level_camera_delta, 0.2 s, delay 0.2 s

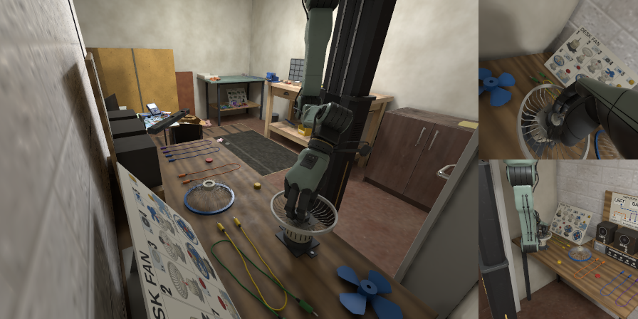R 185 390 461, 0 100 0, -71 0 -71, 35, tips 20 29 148, 31 83 150, 8 83 150, -14 52 67. Camera 1301, 1 46 89, 100 -3 0

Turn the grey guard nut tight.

R500500500500560500485t500506498i500496499m500496498r500500500
